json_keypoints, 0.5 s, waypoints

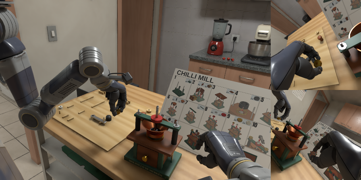R 580 -141 1034, 5 65 -75, 26 72 64, 4, tips 15 33 124, 16 60 125, 6 44 74, -10 40 66, -21 39 60. L 425 140 1032, 0 0 -100, -71 -70 0, 17, tips 16 -29 124, 23 -62 125, 6 -60 125, -10 -43 55, -22 -42 51. Base. Camera 269 -473 1392, 31 86 -40, 94 -33 3
{"right": {"points": [574.1, -219.1, 1124.1, 577.3, -149.0, 1026.1, 583.3, -132.0, 1041.2], "thumb": [14.8, 33.3, 124.0], "index": [15.6, 60.1, 124.7], "middle": [6.0, 43.6, 74.3], "ring": [-9.7, 40.5, 66.0], "little": [-21.2, 39.3, 59.6]}, "left": {"points": [424.8, 139.4, 1152.4, 412.1, 127.0, 1032.3, 438.1, 152.7, 1032.4], "thumb": [15.7, -29.3, 124.2], "index": [23.4, -61.7, 125.0], "middle": [5.5, -60.1, 125.3], "ring": [-10.5, -42.8, 55.5], "little": [-22.1, -42.0, 50.7]}, "base": [0.0, 0.0, 0.000]}

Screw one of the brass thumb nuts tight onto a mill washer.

{"right": {"points": [574.1, -219.1, 1124.3, 577.0, -149.6, 1025.8, 583.4, -131.6, 1041.7], "thumb": [14.7, 32.1, 124.3], "index": [15.4, 61.8, 124.9], "middle": [6.0, 43.4, 74.5], "ring": [-9.8, 40.6, 66.4], "little": [-21.0, 39.3, 60.0]}, "left": {"points": [450.0, 111.2, 1186.5, 443.7, 103.0, 1066.4, 457.1, 120.3, 1066.5], "thumb": [14.7, -43.3, 120.2], "index": [22.6, -56.7, 123.5], "middle": [5.6, -52.6, 121.4], "ring": [-10.7, -43.0, 55.1], "little": [-21.7, -41.9, 50.7]}}
